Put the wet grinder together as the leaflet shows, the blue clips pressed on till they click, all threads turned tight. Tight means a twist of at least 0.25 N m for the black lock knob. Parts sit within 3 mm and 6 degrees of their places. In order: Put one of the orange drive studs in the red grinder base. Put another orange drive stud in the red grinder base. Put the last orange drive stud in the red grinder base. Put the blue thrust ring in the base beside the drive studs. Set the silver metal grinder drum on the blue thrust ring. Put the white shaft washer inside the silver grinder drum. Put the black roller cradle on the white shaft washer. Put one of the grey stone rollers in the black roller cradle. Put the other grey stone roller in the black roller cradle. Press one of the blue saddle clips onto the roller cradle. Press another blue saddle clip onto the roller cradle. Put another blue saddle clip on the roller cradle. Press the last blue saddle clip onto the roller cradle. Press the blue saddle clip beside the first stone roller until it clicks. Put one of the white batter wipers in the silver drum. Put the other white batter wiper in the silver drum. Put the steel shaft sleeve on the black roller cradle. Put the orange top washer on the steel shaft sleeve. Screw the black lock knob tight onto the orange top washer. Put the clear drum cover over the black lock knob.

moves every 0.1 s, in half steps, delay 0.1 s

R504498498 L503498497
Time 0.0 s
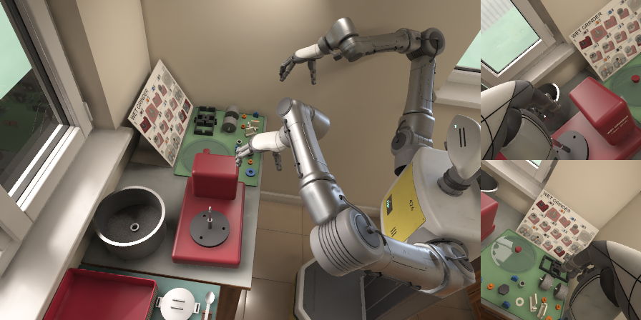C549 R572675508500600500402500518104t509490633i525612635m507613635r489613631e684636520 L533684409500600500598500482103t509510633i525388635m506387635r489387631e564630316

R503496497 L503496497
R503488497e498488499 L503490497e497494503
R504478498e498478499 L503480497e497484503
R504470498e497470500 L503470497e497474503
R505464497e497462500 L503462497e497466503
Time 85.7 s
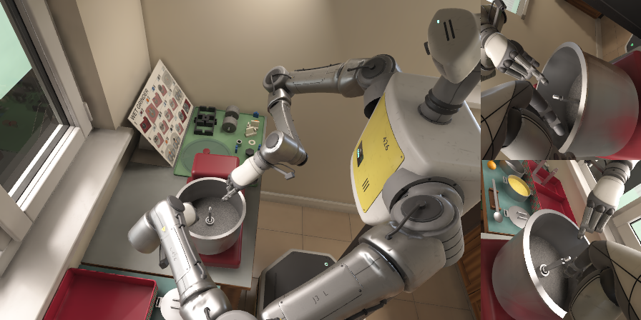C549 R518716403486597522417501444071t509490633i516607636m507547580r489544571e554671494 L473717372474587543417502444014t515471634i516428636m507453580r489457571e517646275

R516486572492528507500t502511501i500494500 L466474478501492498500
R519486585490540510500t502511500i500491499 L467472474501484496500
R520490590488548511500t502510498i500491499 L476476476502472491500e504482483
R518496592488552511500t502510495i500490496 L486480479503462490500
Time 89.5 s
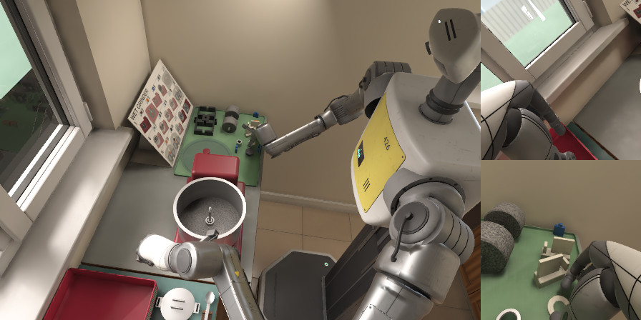C549 R538769515468594516543500590019t516526622i517576624m507547580r489544571e625697495 L463706338484598508588518456014t515471634i516428636m507453580r489457571e546664251

R501498498
hold
R501502498
R504512498
R504518498
R504512498
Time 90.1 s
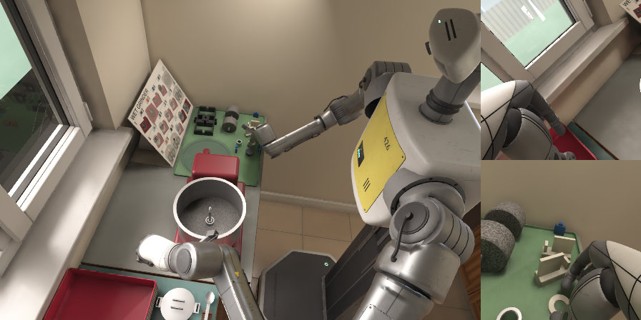C549 R538770514468594516543500590019t516526622i517576624m507547580r489544571e625697495 L463706338484598508588518456014t515471634i516428636m507453580r489457571e546664251

hold
hold
hold
Rt500502500i500497500
Rt501506500i501494500
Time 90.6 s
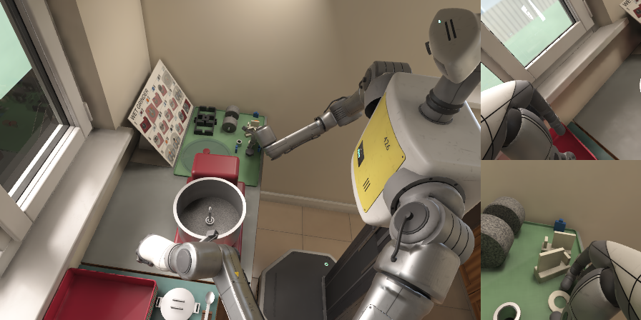C549 R538772514468594516543500590019t516526622i517575624m507547580r489544571e625698494 L463706338484598508588518456014t515471634i516428636m507453580r489457571e546664251

Rt502509500
Rt501505500i501495500
Rt500501500i500497499
R503492500t500504498i501493497m500500498r500500498
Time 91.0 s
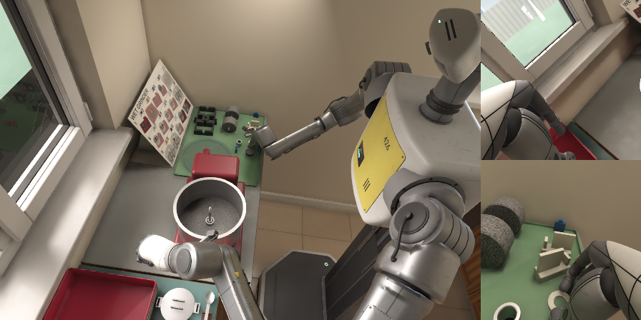C549 R538772514468594516543500590013t516531623i518572625m507547580r489544571e625698494 L463706338484598508588518456014t515471634i516428636m507453580r489457571e546664251

R501470498t500508497i501490496m500500496r500500497
R500444497502498501500t501509497r500500497e508484519
R498416490502490501500t501510497i502490496m500500497r500500497e513472531
R495398481500480500500t501510497m500500497r500500497e517464539
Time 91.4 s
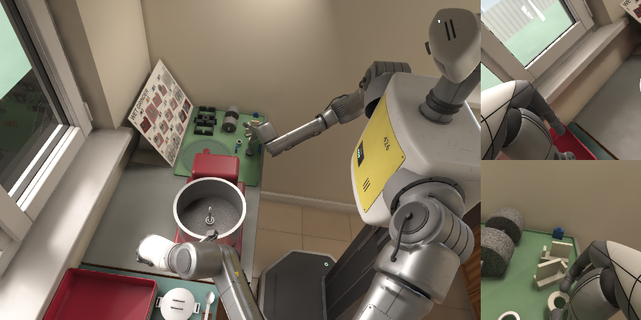C549 R538764514468593516542499591013t516530623i518571624m507547577r489544568e626696496 L463706338484598508588518456014t515471634i516428636m507453580r489457571e546664251

R490388461500468500500t501510497m500500497r500500497e514462540
R484388443500462500500t501510497m500500497r500500497e507462539
R477396427500458500500t501510497m500500497r500501497e492468532
R473406416498458499500e477478525
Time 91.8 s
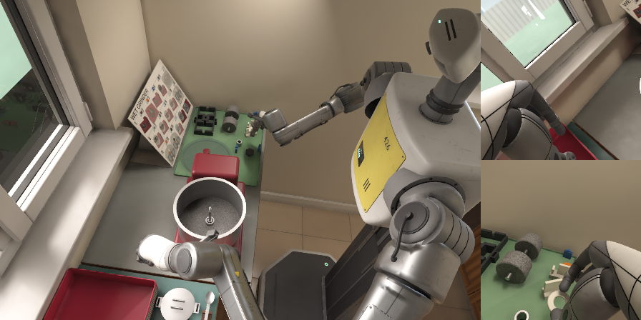C549 R535741505465593508520499598013t516530623i518571624m507547573r489544564e630689504 L463706338484598508588518456014t515471634i516428636m507453580r489457571e546664251

R469416405498458499500t501510497m500500497r500501497e463488517
R466422398500456500500e453496511
R465430394500456500500e442502502
R463438390500458500500t501510497m500501498r500502499e431510496
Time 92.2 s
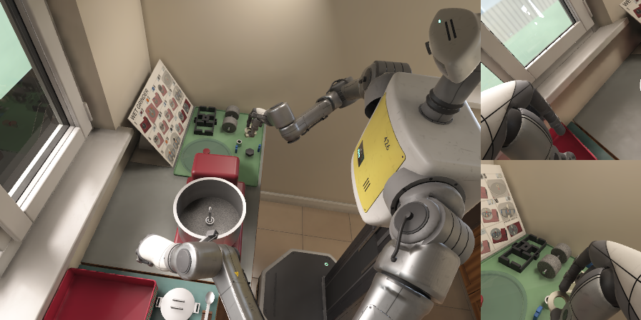C549 R528724484465593497489499599013t516530622i518571624m507547569r489545561e623685508 L463706338484598508588518456014t515471634i516428636m507453580r489457571e546664251

R462446387499458502500e423514487
R462452385497456500500e417514482
R460456381498456499500e410516474
R459460379498456499500e407516466
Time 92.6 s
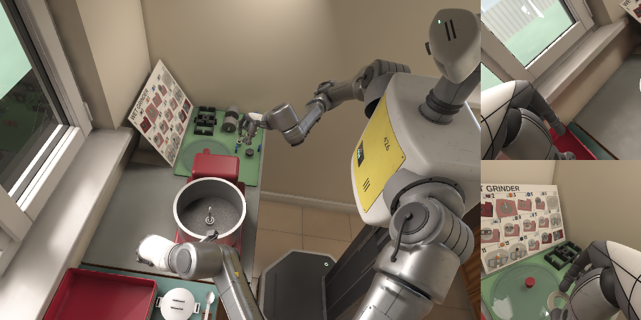C549 R520713461467594487460499592014t516530622i518571624m507548568r489547560e608688506 L463706338484598508588518456014t515471634i516428636m507453580r489457571e546664251

R459466379499458502500e405514462
R459470379499458502500e406510457
R458476376498456499500e407508453
R458480376498456499500e409502450
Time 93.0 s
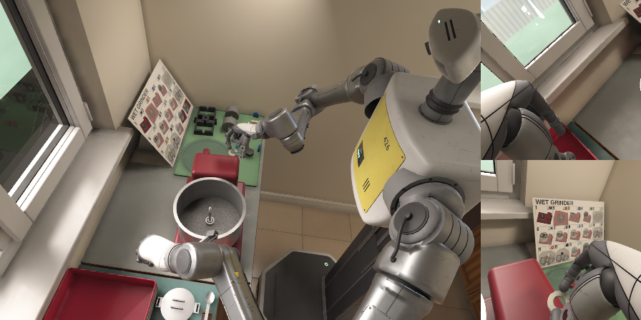C549 R511707435473594478435499576014t516530622i518571624m507548568r489547560e589691498 L463706338484598508588518456014t515471634i516428636m507453580r489457571e546664251

R458488374497456500500e413500448
R457494375497456500500e420496446
R457504375499456502500e426494445
R460514381499460502500e436492446
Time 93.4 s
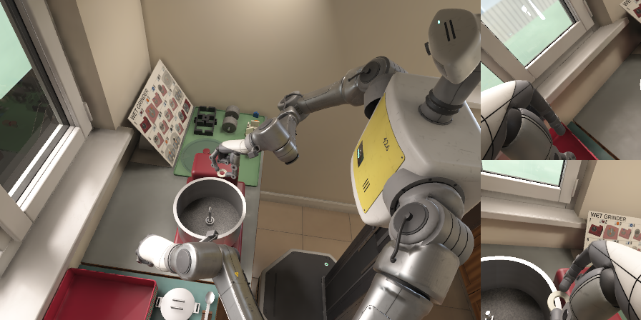C549 R503705409481594471415499552014t516530622i518571624m507548568r489547560e571691486 L463706338484598508588518456014t515471634i516428636m507453580r489457571e546664251

R465534394497466500500e452498451
R471548415497474500500e473504460
R485554452497484500500e495508478
R495550481
